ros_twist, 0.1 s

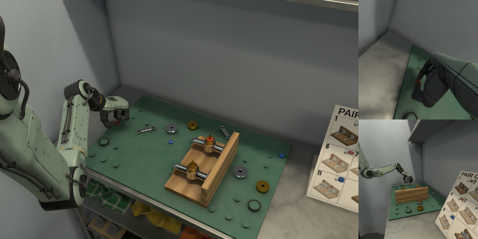R 522 328 38, 1 0 -100, 100 -8 1, 5, tips 23 38 129, 24 71 131, 8 54 76, -13 52 67. Base. Camera 7 -443 841, 56 49 -66, 64 -77 -3

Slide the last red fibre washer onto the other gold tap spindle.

twist: {linear: {x: -0.013, y: -0.114, z: 0.133}, angular: {x: 0.00, y: 0.00, z: 0.00}}
gripper: {position: 0.000}
thumb: {thumb_x: 0.000, thumb_y: 0.000, thumb_z: 0.000}
index: {index_x: 0.000, index_y: 0.000, index_z: 0.000}
middle: {middle_x: 0.000, middle_y: 0.000, middle_z: 0.000}
ring: {ring_x: 0.000, ring_y: 0.000, ring_z: 0.000}
cmd_vel: {linear: {x: 0.000, y: 0.000}, angular: {z: 0.00}}
